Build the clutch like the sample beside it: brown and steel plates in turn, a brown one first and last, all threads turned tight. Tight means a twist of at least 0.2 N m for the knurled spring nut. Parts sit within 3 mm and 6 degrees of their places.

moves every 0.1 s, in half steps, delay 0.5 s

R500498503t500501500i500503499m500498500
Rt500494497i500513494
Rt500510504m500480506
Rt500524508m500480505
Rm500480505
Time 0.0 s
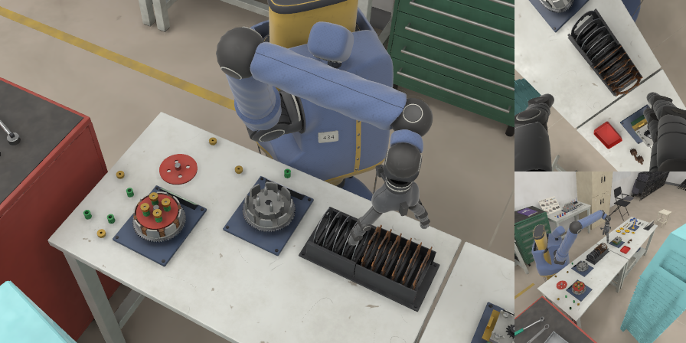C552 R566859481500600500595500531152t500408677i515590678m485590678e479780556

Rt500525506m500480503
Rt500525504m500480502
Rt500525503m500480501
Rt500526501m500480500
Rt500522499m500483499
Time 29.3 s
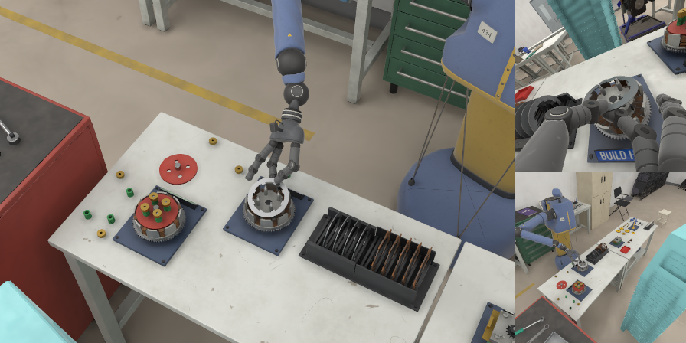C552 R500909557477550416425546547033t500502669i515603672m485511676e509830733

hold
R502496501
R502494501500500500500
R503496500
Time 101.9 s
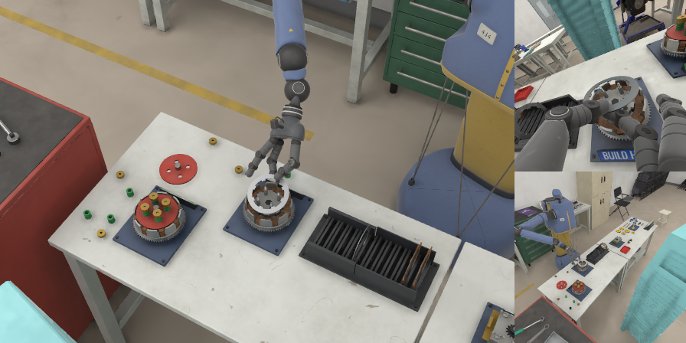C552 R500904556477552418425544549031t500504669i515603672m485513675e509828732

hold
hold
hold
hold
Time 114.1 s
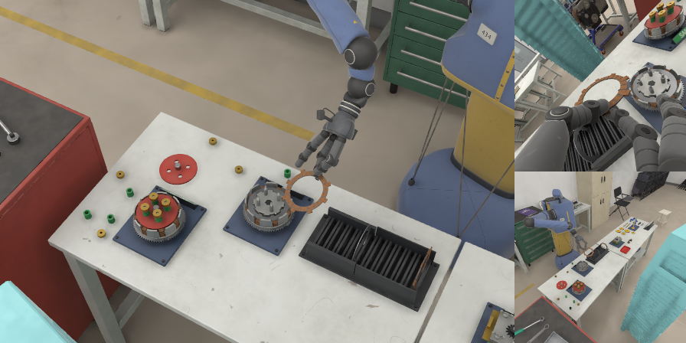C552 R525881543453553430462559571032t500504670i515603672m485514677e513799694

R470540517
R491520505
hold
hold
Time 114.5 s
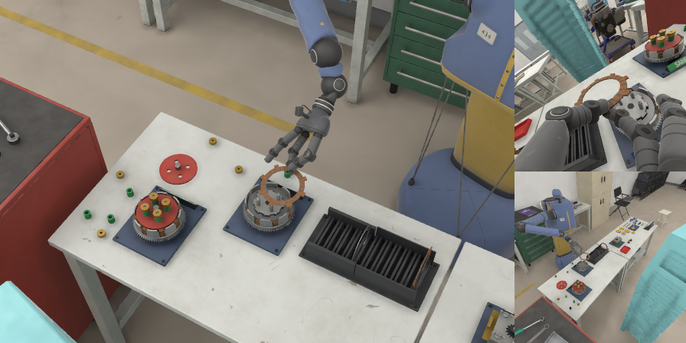C552 R508889554453545424443551565032t500504670i515603672m485514677e509814720

hold
hold
hold
hold
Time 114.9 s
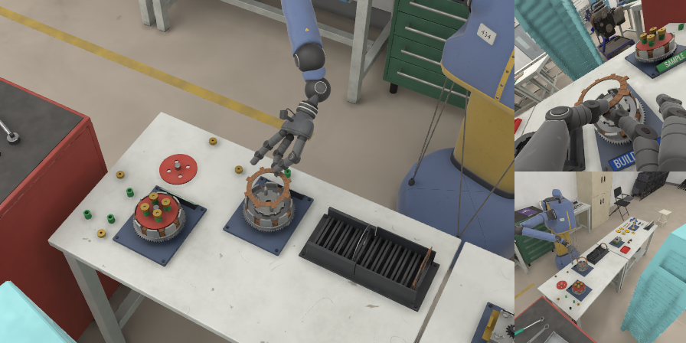C552 R499898559454544423442550564032t500504670i515603672m485514677e509821727

hold
R501508493511498496500
R500524490522498492500
R502532491519498493500
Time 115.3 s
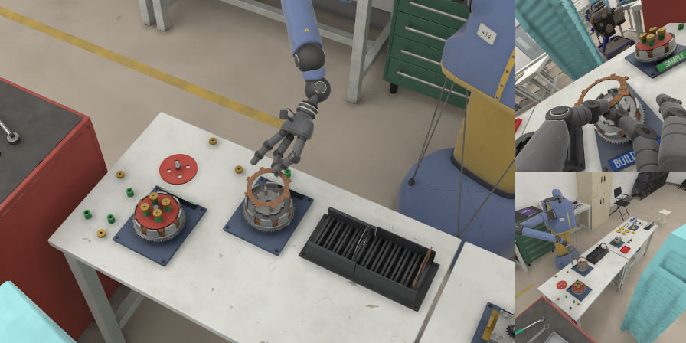C552 R499897559454544423442551564032t500504670i515603672m485514677e509821728

R501536498510500498500
R502536501
R503532500503500500500e496514489
R503518500e498506493
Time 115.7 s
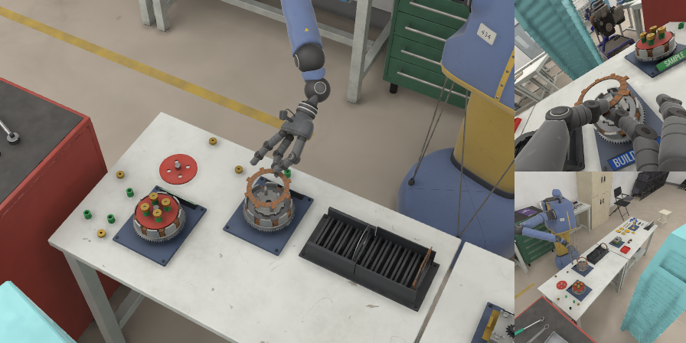C552 R499898559454545423442550564032t500504670i515603672m485514677e509820726

Re499506502
R504498501
hold
hold
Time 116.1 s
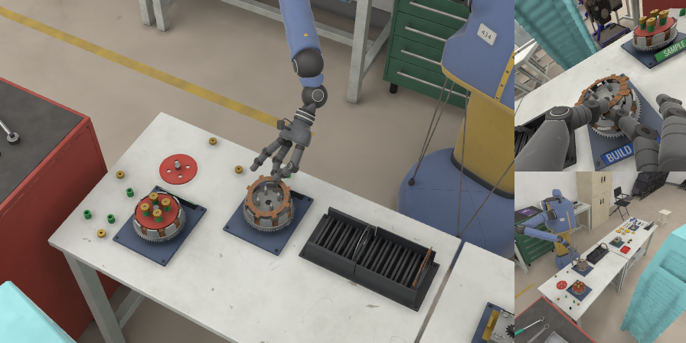C552 R499907557456554428443545569032t500504670i515603672m485514677e508820721

hold
hold
R502496501
hold
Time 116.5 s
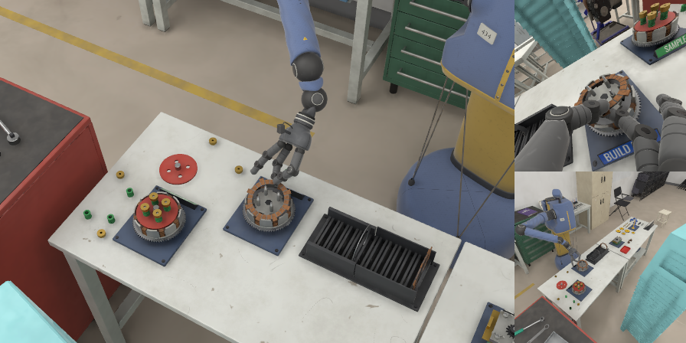C552 R499910557457555429443545569032t500504670i515603672m485514677e508820720

hold
hold
Rt500491505m500509499
Rt500486508m500508499
Rt500482509m500508498
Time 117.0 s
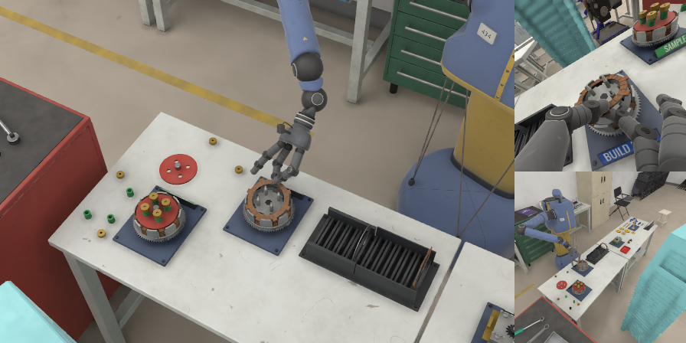C552 R499910557457555429443545569032t500504670i515603672m485514677e508820720

Rt500491504m500508500
Rt500504498m500502501
Rt500509495m500499501
Rt500509496m500497501
hold
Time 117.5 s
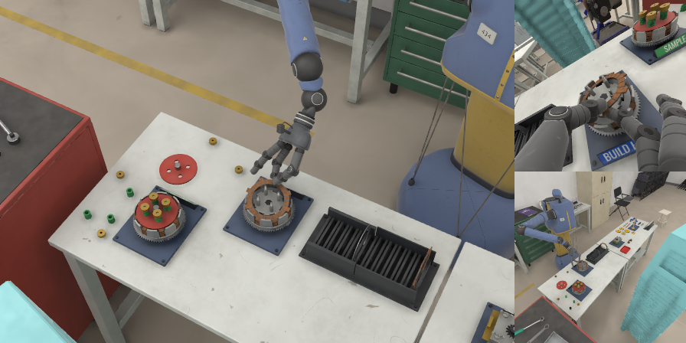C552 R499910557457555429443545569042t500497674i515603672m485519676e508820720

Rt500502499
hold
hold
R514494517
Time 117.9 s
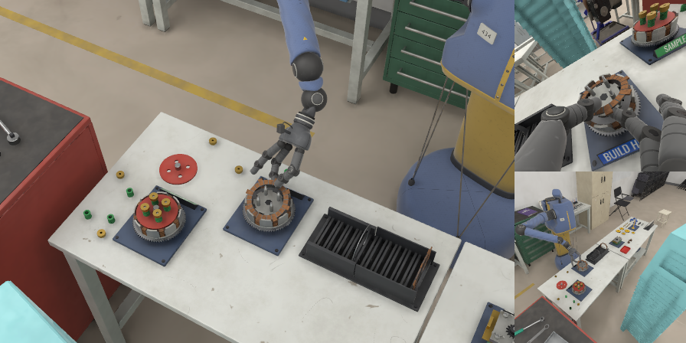C552 R499910557457555429443545569048t500493675i515603672m485524676e508820720

R524490533e505500535
R526486540e507498542
R525488536e505504538
R516492521500500500500t500498501e504502527
Rm500500501
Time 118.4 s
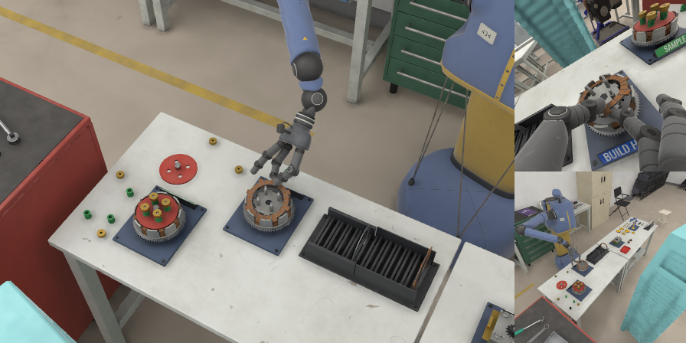C552 R499910557457555429443545569042t500498673i515603672m485522677e508820720

Rt500497500
Rt500498500
R506494499
R518482491
